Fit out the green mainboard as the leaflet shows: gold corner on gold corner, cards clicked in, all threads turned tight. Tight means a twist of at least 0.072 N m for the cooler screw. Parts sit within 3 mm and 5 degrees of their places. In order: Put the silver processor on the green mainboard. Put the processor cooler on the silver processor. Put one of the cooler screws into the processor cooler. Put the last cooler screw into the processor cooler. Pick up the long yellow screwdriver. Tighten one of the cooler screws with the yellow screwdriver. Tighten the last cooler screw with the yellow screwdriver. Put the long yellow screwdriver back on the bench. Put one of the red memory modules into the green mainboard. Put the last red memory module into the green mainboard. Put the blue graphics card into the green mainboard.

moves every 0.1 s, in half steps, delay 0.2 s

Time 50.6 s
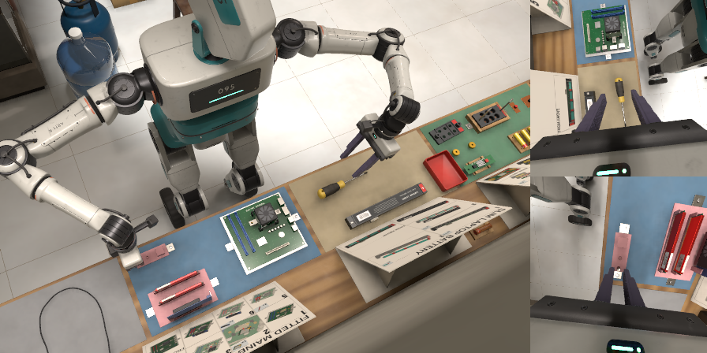C564 R433825333500600500544500410020e369746371 L589791400470594484453500588059e613749483

R500522500
R500512500
hold
R500500500
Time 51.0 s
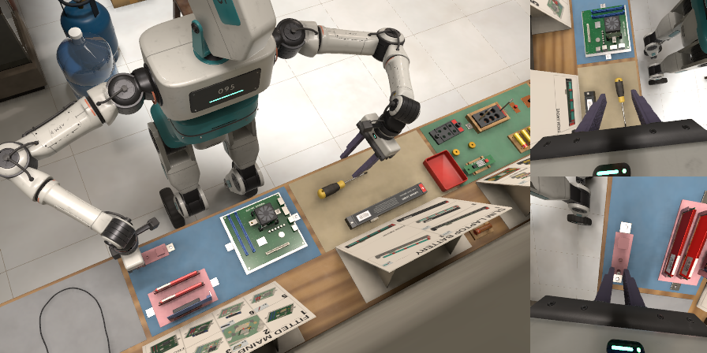C564 R433831333500600500545500411020e370748371 L589791400470594484453500588059e613749483

R500500500500500500479
hold
hold
hold
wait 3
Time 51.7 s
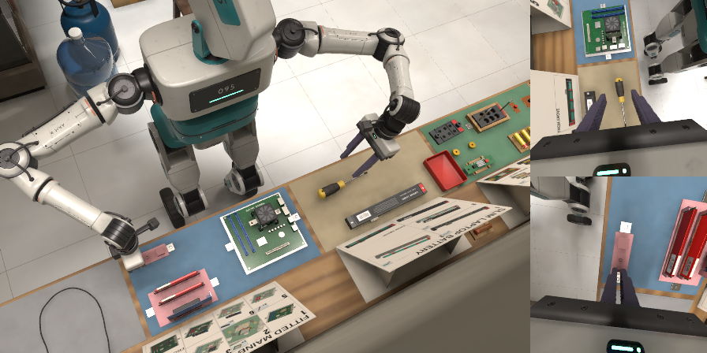C564 R433831333500600500545500411008e370748371 L589791400470594484453500588059e613749483

hold
R500478500
R504456501498500499500
R521442505493500500500
R541438512487500501500e505486489
R566446518482500497500
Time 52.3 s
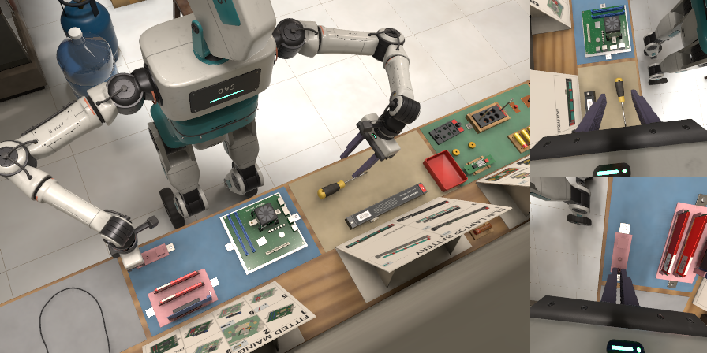C564 R434826333501600499545499411007e369747371 L589791400470594484453500588059e613749483

R584458523480500493500
R593468528480500490500
R596474527481500489500
R597480530488500486500
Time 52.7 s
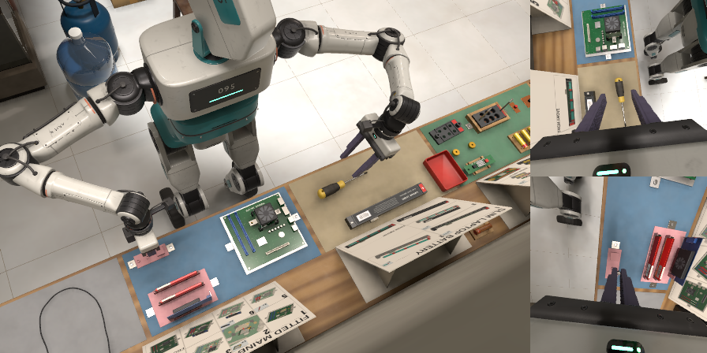C564 R447814337503599486545487412007e373745367 L589791400470594484453500588059e613749483

R600484532493498485500
R599488534498498489500
R598492535504500491500
R596494537509500494500e593506456
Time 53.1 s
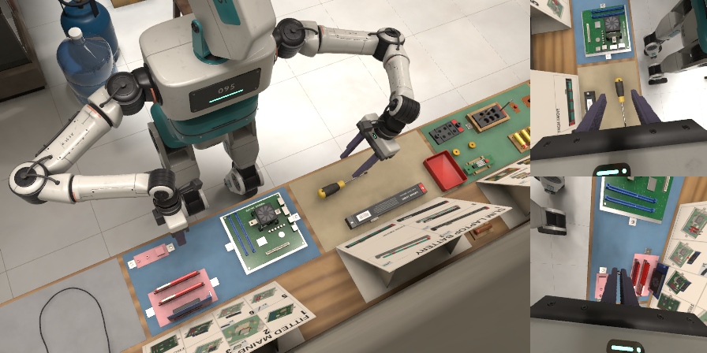C564 R469809344512596476543473414007e386748356 L589791400470594484453500588059e613749483

R595498539511498498500e604502461
R594502540515498503500
R592506539519498508500
R591510538520500514500
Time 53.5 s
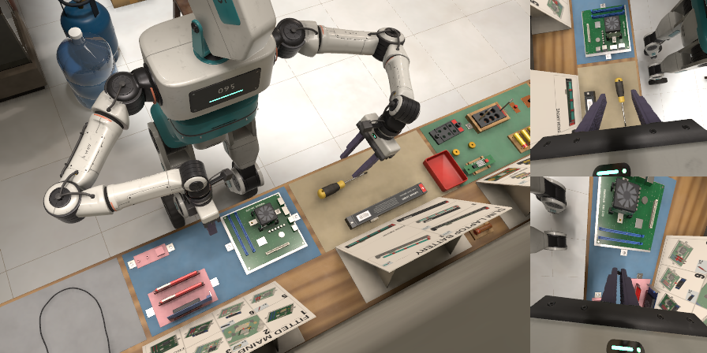C564 R490808352515597481543477413007e408750346 L589791400470594484453500588059e613749483

R587518540518500516500
R574528534512500514500
R554540524507500510500
R530542514
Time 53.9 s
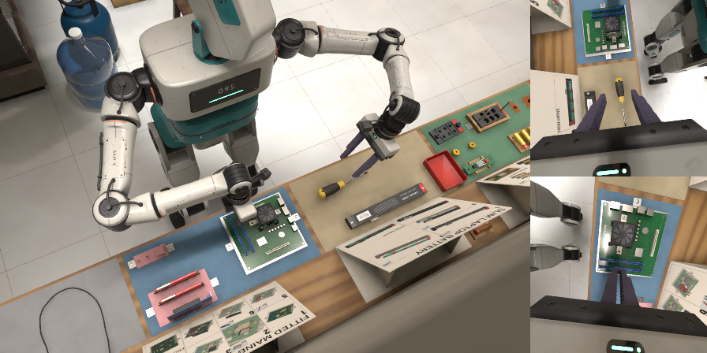C564 R511810361505600496545494411007e435752343 L589791400470594484453500588059e613749483

R509540504
R500534500501500498500
R498528499
R498516499
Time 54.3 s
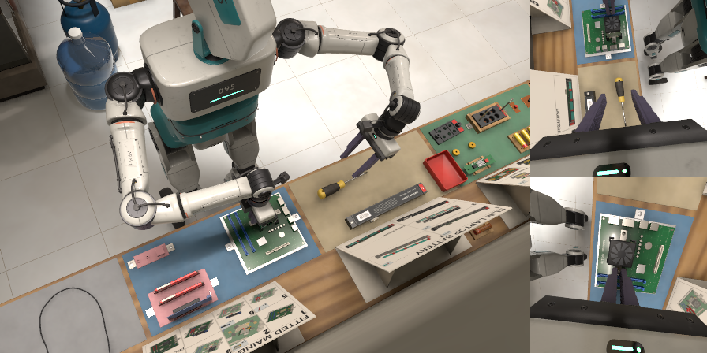C564 R518819365500600499545499411007e446756346 L589791400470594484453500588059e613749483

hold
hold
R498504499
R500510497
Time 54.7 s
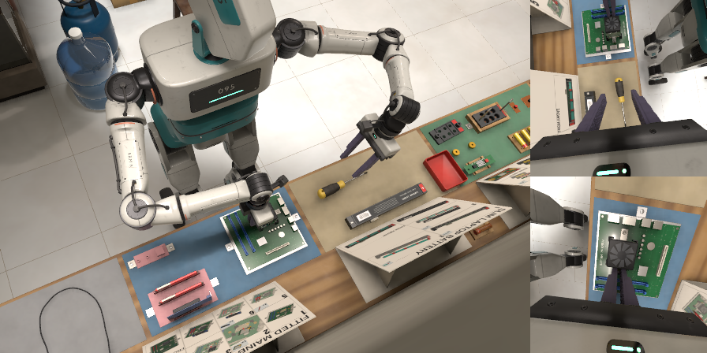C564 R518823365500600500545500411007e445758346 L589791400470594484453500588059e613749483

R500514500
R500516500
R500510500499498502500
hold
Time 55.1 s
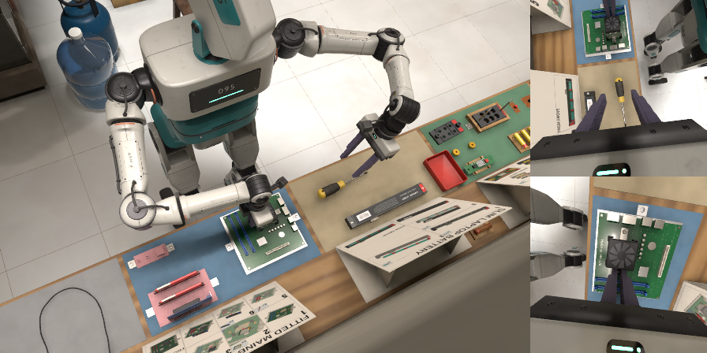C564 R518825365500600500545500411008e445759346 L589791400470594484453500588059e613749483

hold
hold
R501506496
R500502493
R502502497
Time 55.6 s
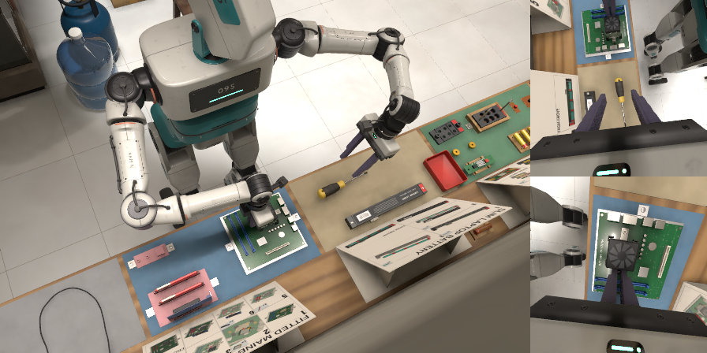C564 R518825365500600499545500411007e445759346 L589791400470594484453500588059e613749483

R503502502
R501502506
R497502505
R493502500
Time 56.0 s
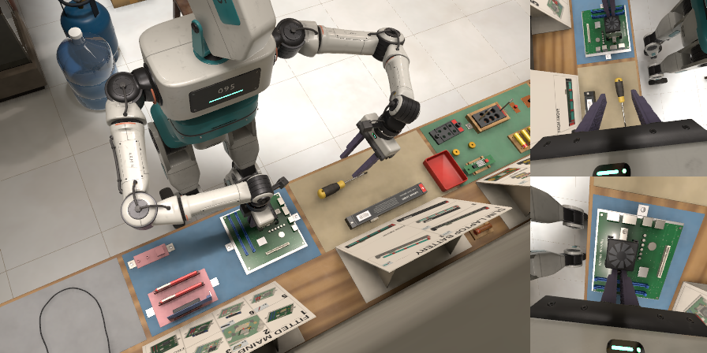C564 R518825364499600500545500411007e446759346 L589791400470594484453500588059e613749483

R493502495
R500502493
R503502492
R503506495
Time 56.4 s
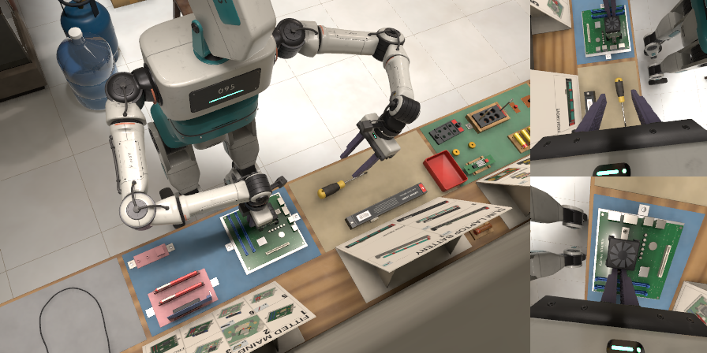C564 R518825365500600500546500411007e445759346 L589791400470594484453500588059e613749483

R501508498498502499500
hold
R501502498
hold
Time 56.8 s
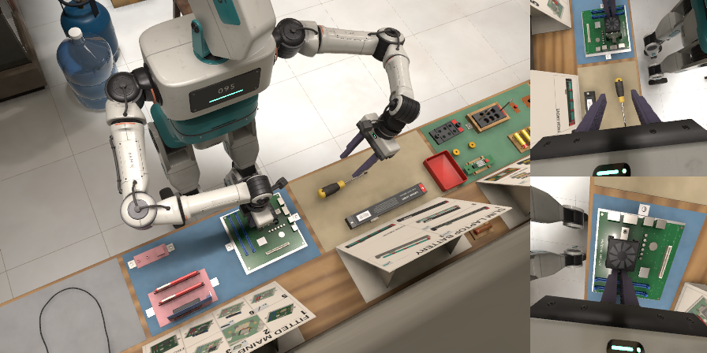C564 R518826365500600500545500411007e445759346 L589791400470594484453500588059e613749483

hold
R501502498
R501504498500500500510
hold
hold
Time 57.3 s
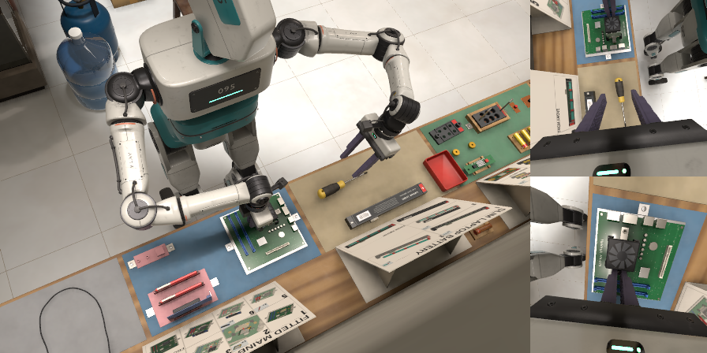C564 R518827365500600500545500411007e445760346 L589791400470594484453500588059e613749483

hold
hold
hold
R499500502
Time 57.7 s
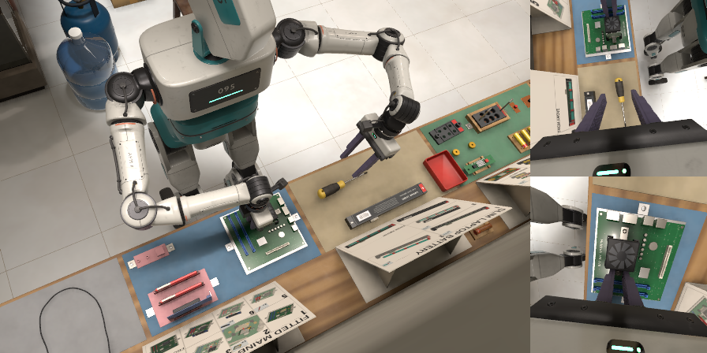C564 R518827364500600500545500411017e445760346 L589791400470594484453500588059e613749483

hold
hold
R500478500 L500532500
R500456500 L500568500
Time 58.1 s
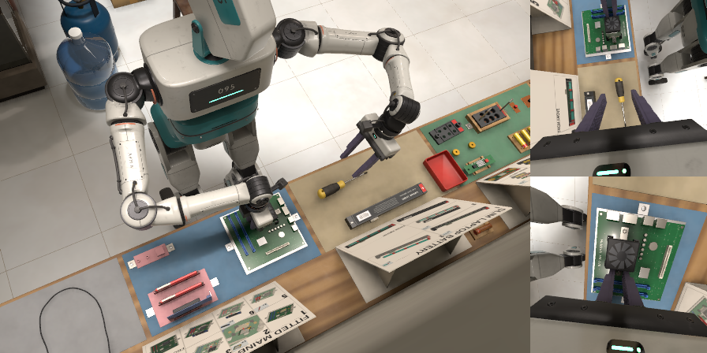C564 R518827364500600500545500411017e445760346 L589791400470594484453500588059e613749483

R500450500 L500592500
R500454500 L500600500
R500472500 L499588502
L502566501e498508506
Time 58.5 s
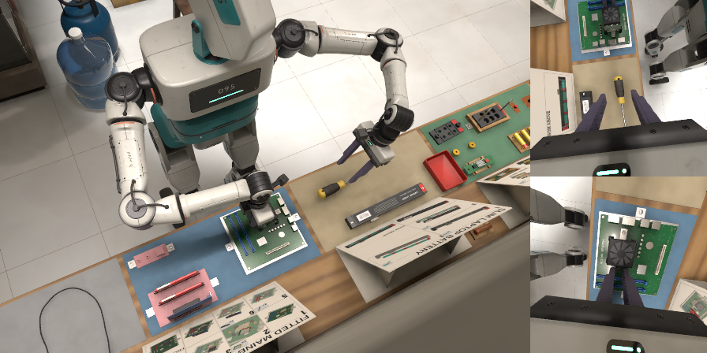C564 R518819364500600500545500411017e445756346 L589804400470594484453500588059e613752485

L502536501
L500510500
L500500500500502500500
hold
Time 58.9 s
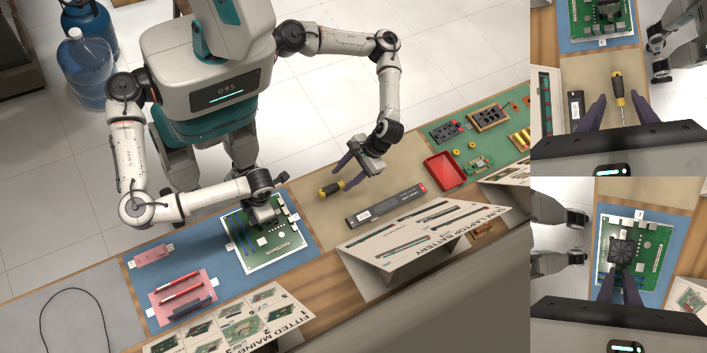C564 R518816364500600500545500411017e445754345 L589819400470594484453500588059e612754486

hold
L497520500500498500500
L497542500
L500548500500498500500
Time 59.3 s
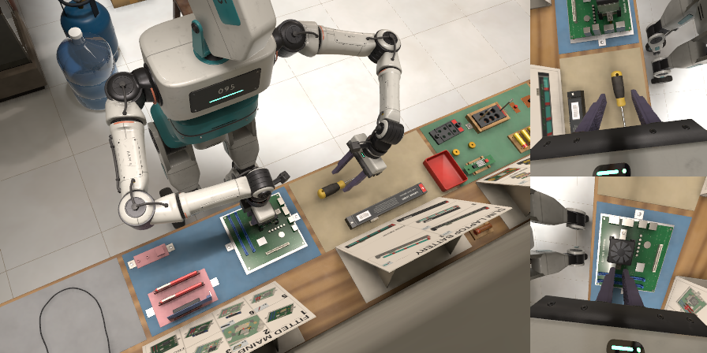C564 R518816364500600500545500411017e445754345 L589819400470594484453500588059e612754486

L500544500
L500538500
L500532500
L500518500
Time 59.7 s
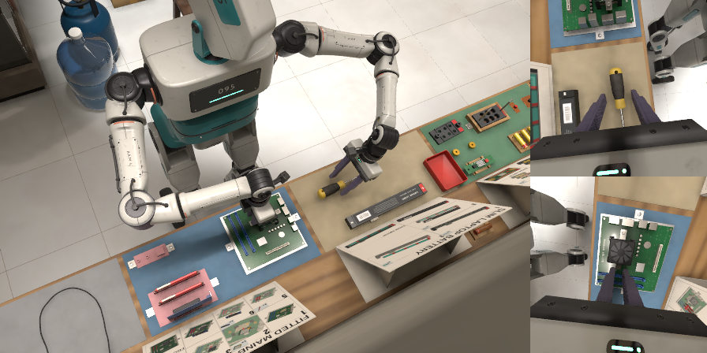C564 R518816364500600500545500411017e445754345 L588828400470594484452500588059e612757486

hold
hold
L500500500500500500462
hold
hold
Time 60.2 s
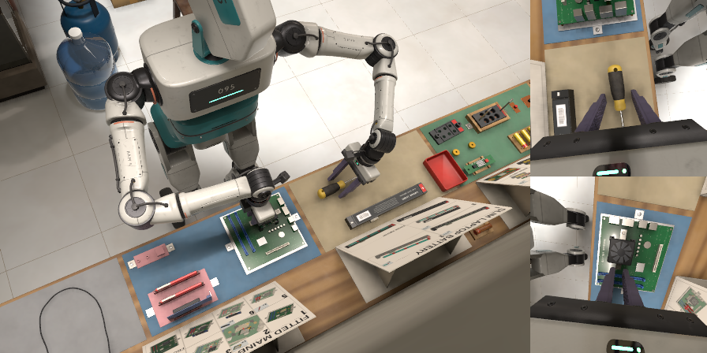C564 R518816364500600500545500411017e445754345 L588833400470594484452500588059e611758486

hold
hold
hold
hold
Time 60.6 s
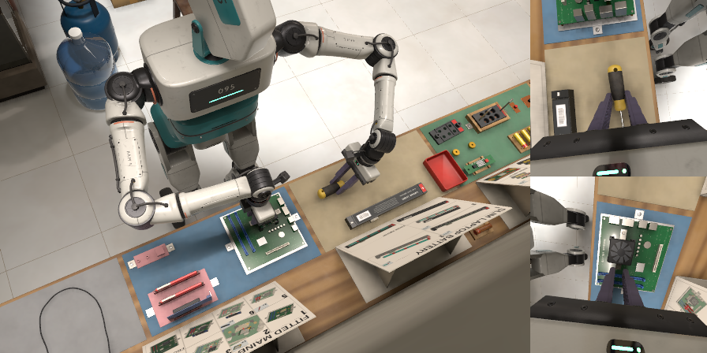C564 R518816364500600500545500411017e445754345 L588833400470594484452500588030e611758485

hold
R502488501501490496500 L500490500
R503476500503480492500 L500476500499500502500
R504466501504474488500 L495450497493500513500
R508460503505470486503 L487426491488502523500
R509458504505468486500 L480412483483502530500
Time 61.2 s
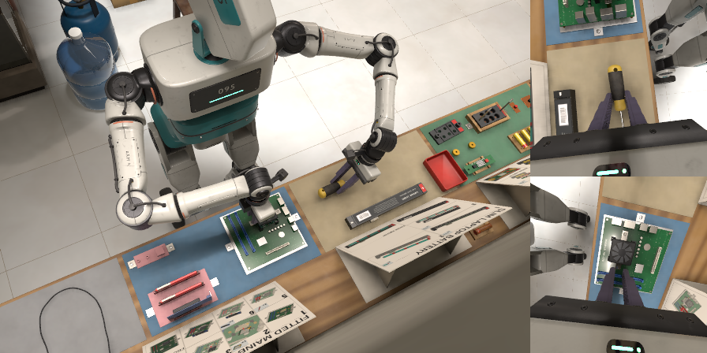C564 R518813365503600501551500414017e444754345 L589830400470594484452500588030e612757486

R512458501503466485507 L471408475484502533500
R512458501502466484500 L463414466484502533500
R513458502503468482505 L453420459483502534500
R515460503503468482500 L445428453483500534500
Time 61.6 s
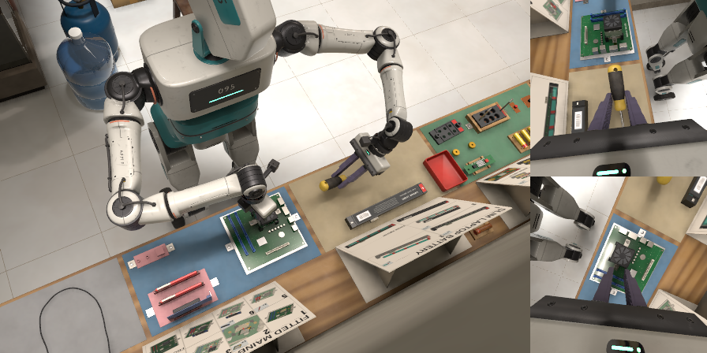C564 R520804365513599506571495429024e439751344 L584812397451583474453500588030e612754489

R517460504500468483504 L440436447483500534500e501510474
R518460503498468482500 L436444445482500532500
R518460503498468482504 L435452446482500532500
R519460501497470483500 L444462458486500527500
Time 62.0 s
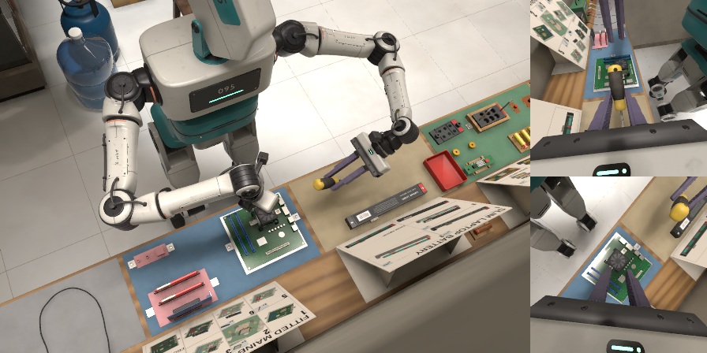C564 R523795366524596512585485449033e436750343 L572796387431564465454499589030e612756485

R520460502496470482505 L461470469489500519500
R524460505495470479500 L479482485493500510500
R522462504495470479504
R522462504495470479500
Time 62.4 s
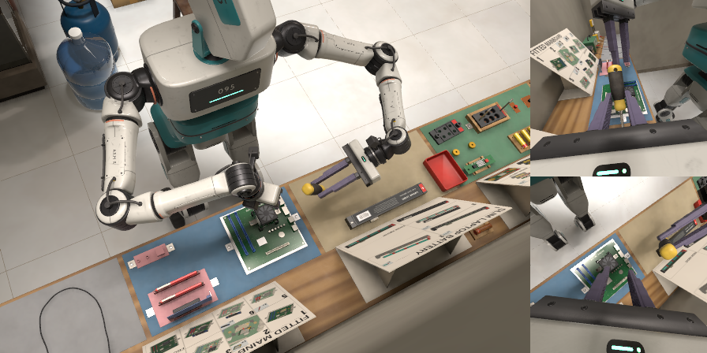C564 R528786366534593517592472471042e435749343 L561787377420545459455500589030e611761479

R525462503494470478504
R527464504492472480500
R528462505492472480503
R528462505491472479500
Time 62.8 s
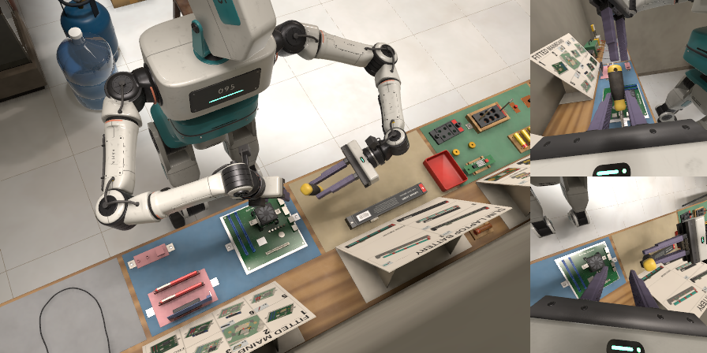C564 R533777367544587522590456494050e435749343 L560786376420543459455501589030e611761479

R528466503489474477500
R532468503490474476500
R532470503489474477500
R527484504491480481500
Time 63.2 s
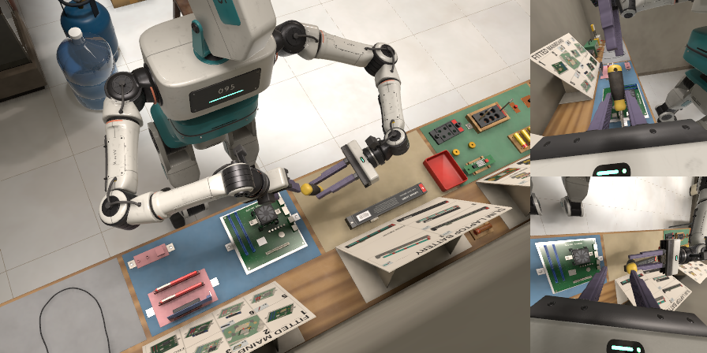C564 R539769368553581526580443517053e437749343 L560786376420543459455501589030e611761479

R519498504493486485500
R509504501496492492500
R503502500
hold
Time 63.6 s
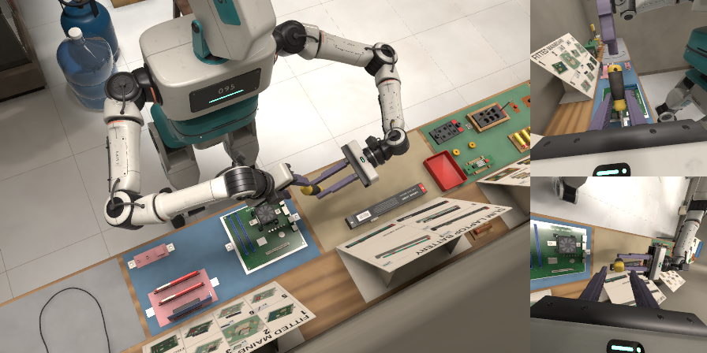C564 R545765369559575530567433533053e439751344 L560786376420543459455501589030e611761479

R500500500
R502502501
R513518507
R527536514
R536546518
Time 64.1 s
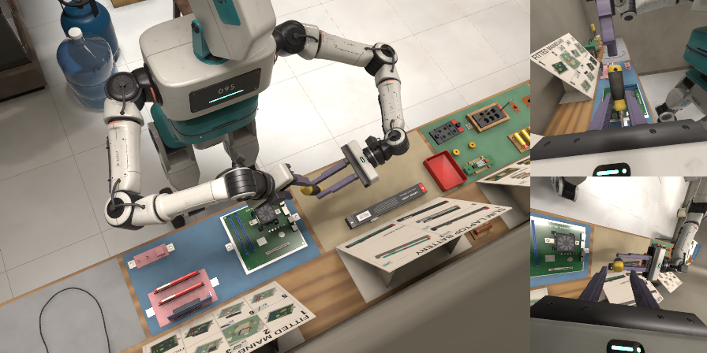C564 R545766369560574530566433534053e439752344 L560786376420543459455501589030e611761479

R539550521
R538546520
R532540518
R519522508
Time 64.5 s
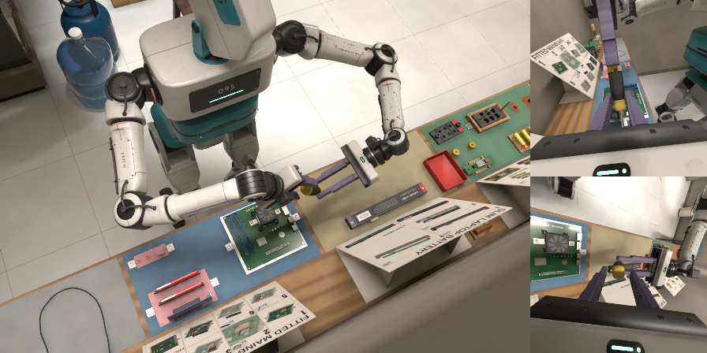C564 R553775373560574530566433534053e444756345 L560786376420543459455501589030e611761479

hold
R500500500
R499500502500500497460
R500500500500500500460
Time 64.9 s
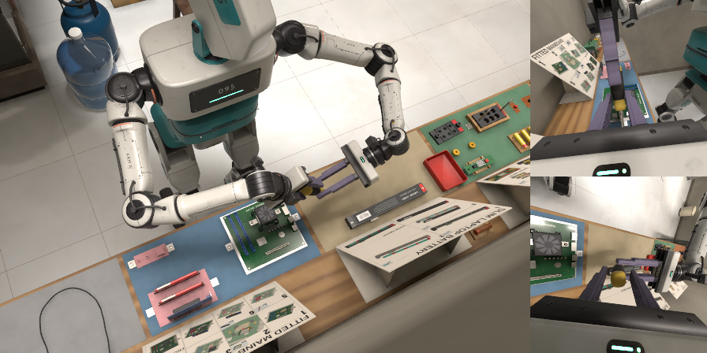C564 R557781375560574530566433534053e448758347 L560786376420543459455501589030e611761479

R498500499500500500460
hold
R500500500500500500468
hold
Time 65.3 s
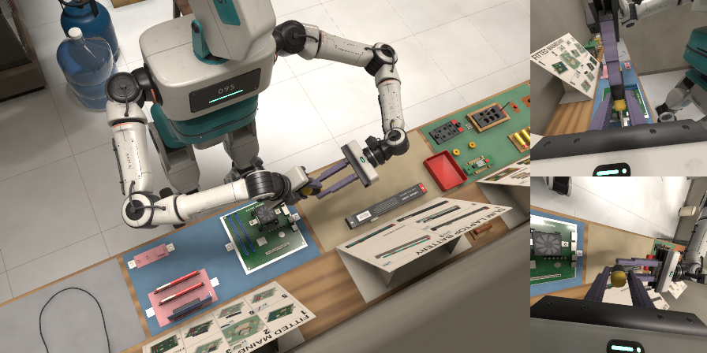C564 R557781375560574530566433534032e447758347 L560786376420543459455501589030e611761479

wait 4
L500500500500500500528
hold
hold
hold
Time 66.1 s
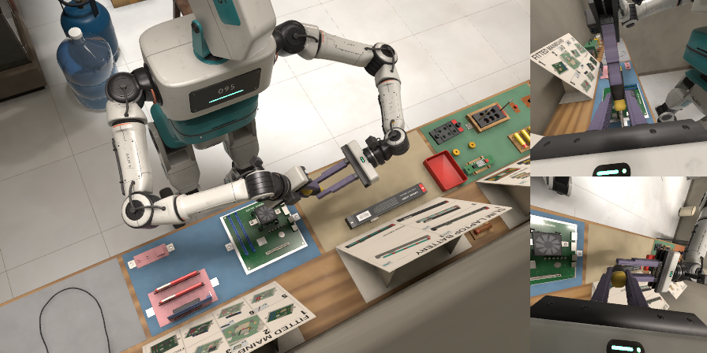C564 R557781375560574530566433534028e447758347 L560786376420543459455500589030e611761479

hold
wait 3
L525486513
L553472526
L562468530
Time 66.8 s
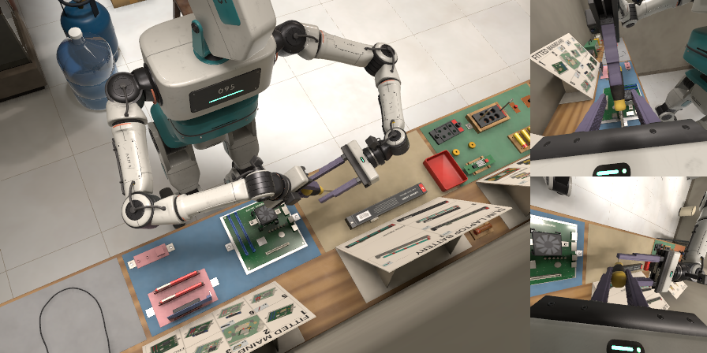C564 R557781375560574530566433534028e447758347 L560786376420543459455500589058e611761479

R497500500 L552472527
R491500499494496505500 L530482517
R486498500485490511500
R479498502480486518500
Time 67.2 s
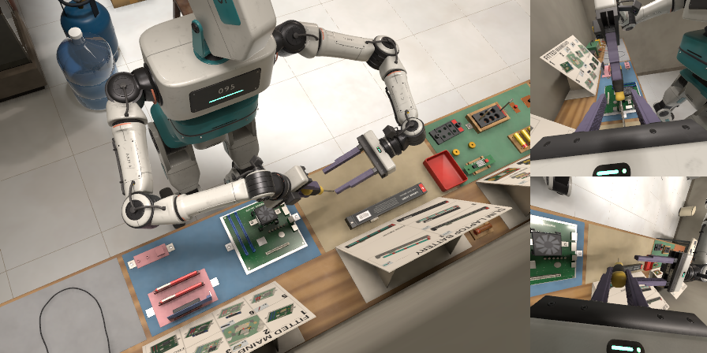C564 R557781375560574530566433534028e447758346 L572780382420543459454501589058e612757484

R473500503478484521500
R471500499476482523500
R470498501476482523500
R470500501478480524500
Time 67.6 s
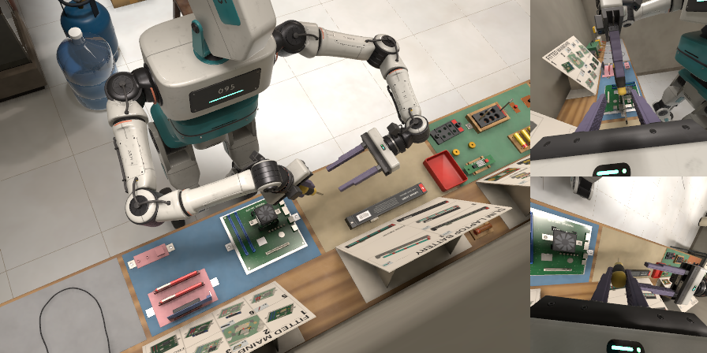C564 R552781375547585524569447549028e451751346 L573779383420543459455500589058e612757484

R470502501478480524500
R470504501481480523500
R470504501483480524500
R473508500483480524500
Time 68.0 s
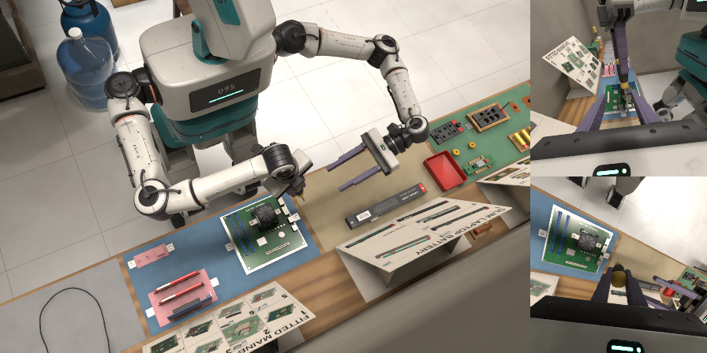C564 R546781375528595514568470567028e458741348 L573779383420543459455500589058e612757484

R477512498484480526500
R484514498488482521500e526470516
R491512499491488516500e520468514
R496506499494494508500e513480509
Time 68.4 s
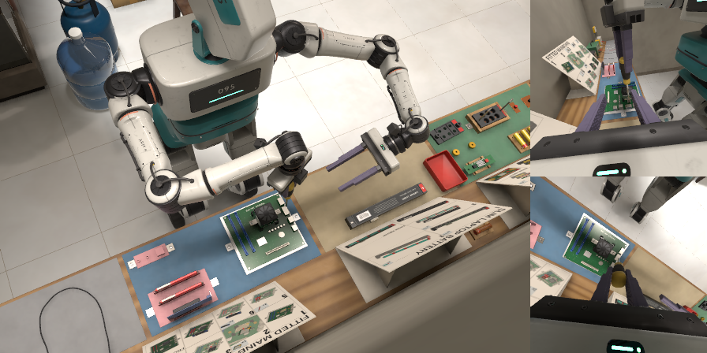C564 R540783375508600504560492580028e465736351 L573779383420543459455500589058e612757484

hold
hold
hold
R499504502
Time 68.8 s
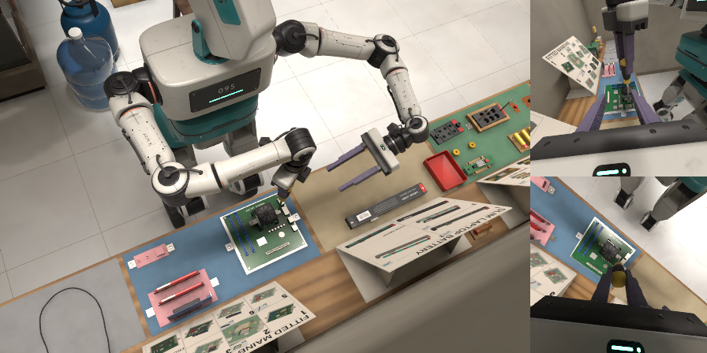C564 R538784375500600499555501583028e468731353 L573779383420543459455500589058e612757484

R499510502502502501500
R500514500502516501500
R502514501500534500500
R500510500500564500500
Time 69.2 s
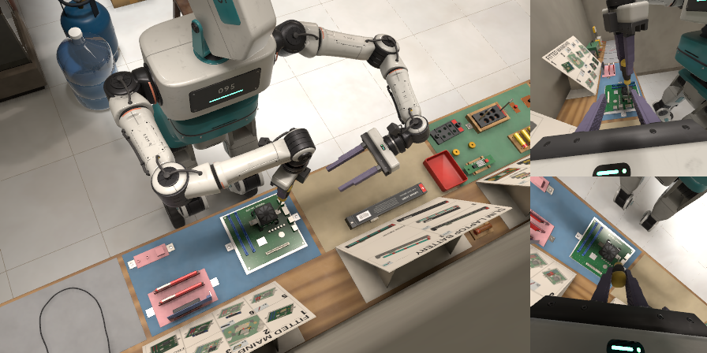C564 R538785375500600500556500583028e468732353 L573779383420543459455500589058e612757484

R500508500500592500500
R500510500500604500500
R500510500500606500500
R500510500500606500500
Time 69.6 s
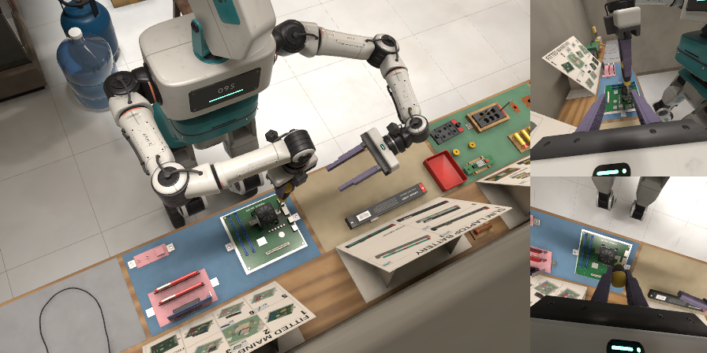C564 R538786375500600499587500549028e468732353 L573779383420543459455501589058e612757484

R500510500500606500500
R500510500500606500500
R500510500500606500500
R498510499500606500500
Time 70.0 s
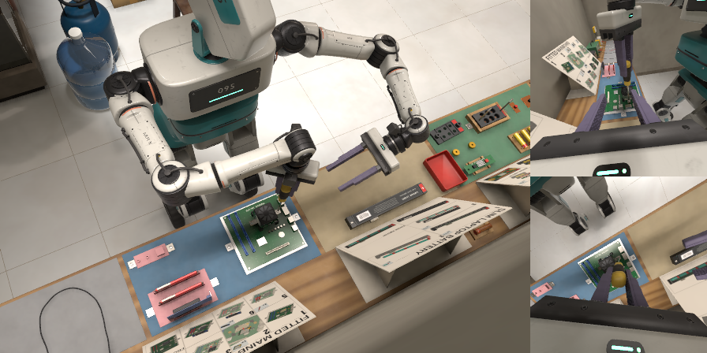C564 R538786375500600499596500471028e468730354 L573779383420543459455501589058e612757484

R498510499500606500500
R498510499500606500500
R500510500500606500500
R500510500500606500500
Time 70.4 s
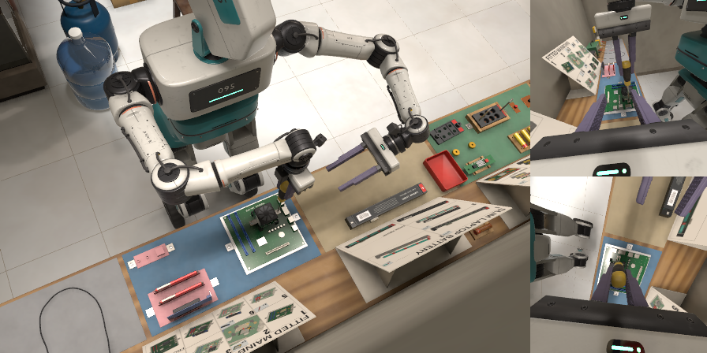C564 R538786375500600499545499411028e467729354 L573779383420543459455501589058e612757484

R500510500500606500500
R500510500500606500500
R500510500500606500500
R500510500500606500500
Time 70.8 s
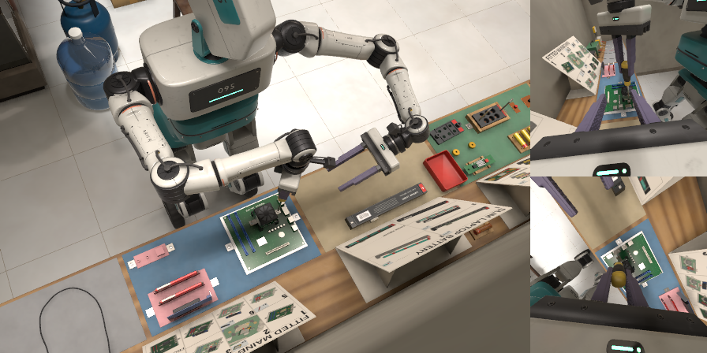C564 R538786375499600499467499406028e467727354 L573779383420543459455501589058e612757484

R498510499500606500500
R498510499502604501500
R500510500502604501500
R499510502500606500500
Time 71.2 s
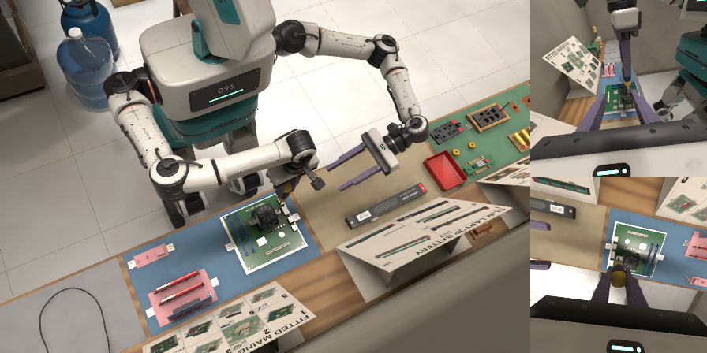C564 R538786375500600500409500459028e467725354 L573779383420543459455501589058e612757484

R499510502500606500500
R500510500502606501500
R500510500502600501500
R500510500500562500500
